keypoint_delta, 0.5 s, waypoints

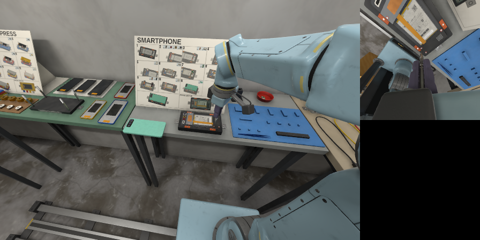R 131 326 346, 1 100 1, 66 -1 75, 7. Base. Head 8 46. Camera 426, 0 72 70, 100 0 0

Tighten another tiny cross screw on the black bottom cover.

R500504500507500503495500496 B500500500
